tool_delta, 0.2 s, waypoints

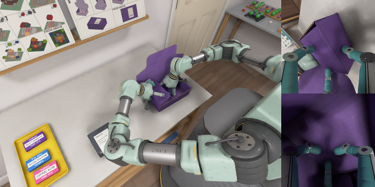R 178 823 626, -16 99 0, -44 -7 -90, 38, tips 0 -27 129, 21 12 129, -26 15 133. L 99 736 551, 59 69 42, -58 72 -37, 81, tips 0 49 146, 42 -24 147, -42 -24 147. Base. Camera 1624, 2 80 59, 100 -2 0

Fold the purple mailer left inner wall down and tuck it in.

R503500508499500500505t500497504i505503503m501500500 L499501513484499500499i500501500m502501500 B500500500
